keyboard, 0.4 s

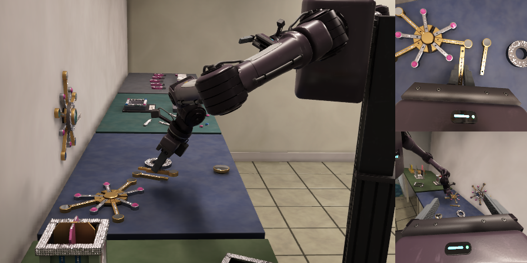R 215 141 1701, -65 7 -75, -71 -39 58, 110. L -109 466 1270, -48 87 13, 27 0 96, 10. Base. Camera 539, 1 27 96, 100 -3 0

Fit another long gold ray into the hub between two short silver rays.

L> a38 f21 s75 q14 x10
